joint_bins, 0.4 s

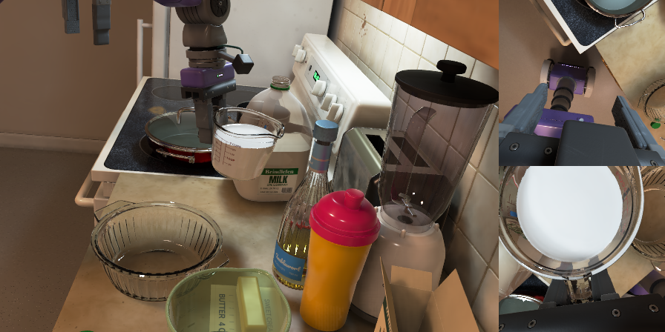R joints 19 28 10 85 -38 65 -93, 495 -371 1092, 3 -19 -98, -99 -15 0, 25. L joints -40 37 0 73 -15 84 44, 422 -80 1218, 0 0 -100, 0 -100 0, 94. Torso joints 291. Camera -69 -924 1423, 70 57 -44, 67 -74 11

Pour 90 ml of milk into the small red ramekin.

151 139 137 124 129 107 61 0 128 128 128 128 128 128 128 255 128
